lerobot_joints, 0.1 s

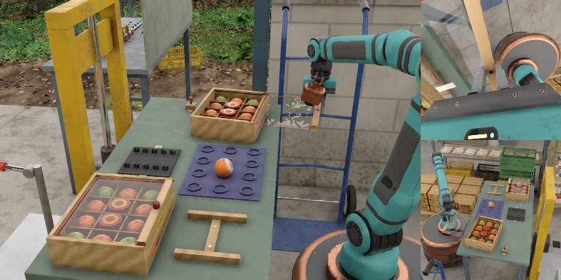R joints 55 -19 125 -1 75 -145, 279 -321 892, -1 -1 -100, -100 1 1, 20. Base. Camera 225 1265 1570, 25 -85 -46, -96 -27 -2
{"j1.pos": 55.5, "j2.pos": -19.3, "j3.pos": 124.6, "j4.pos": -0.6, "j5.pos": 74.8, "j6.pos": -144.6, "grip.pos": 18, "forward.pos": 0.0, "left.pos": 0.0, "turn_left.pos": 0.0}

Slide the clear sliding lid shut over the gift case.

{"j1.pos": 54.3, "j2.pos": -18.6, "j3.pos": 124.1, "j4.pos": -0.3, "j5.pos": 74.3, "j6.pos": -143.5, "grip.pos": 0, "forward.pos": 0.1, "left.pos": 0.2, "turn_left.pos": 0.0}
